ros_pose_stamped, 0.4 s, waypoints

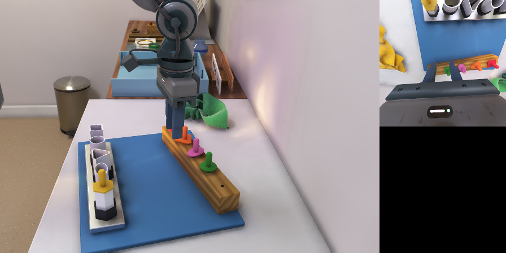R 572 -176 197, -2 1 -100, -8 100 1, 32. Base. Camera 427 -801 552, 24 84 -48, 97 -26 3
pose: {position: {x: 0.5721, y: -0.1765, z: 0.1973}, orientation: {x: 0.042, y: -0.999, z: -0.003, w: 0.008}}
gripper: {position: 0.0324}
base: {forward: 0.0000, left: 0.0000, turn_left: 0.000}

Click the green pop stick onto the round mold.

pose: {position: {x: 0.6541, y: -0.1555, z: 0.1772}, orientation: {x: 0.026, y: -1.000, z: -0.001, w: 0.003}}
base: {forward: -0.0003, left: 0.0000, turn_left: 0.000}
